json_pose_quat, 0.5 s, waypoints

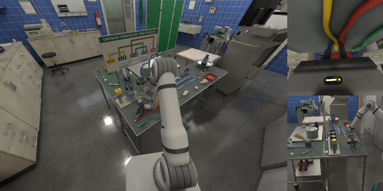R 489 117 16, -39 52 -76, -80 -60 0, 23. Base. Camera 5 139 701, 72 -10 -69, -14 -99 0
{"arm": {"position": [0.489, 0.117, 0.016], "rotation": [0.155, -0.838, 0.421, 0.310], "gripper": 0.023}, "base": [0.000, 0.000, 0.000]}

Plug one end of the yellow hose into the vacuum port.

{"arm": {"position": [0.489, 0.117, 0.015], "rotation": [0.154, -0.839, 0.421, 0.309], "gripper": 0.000}}
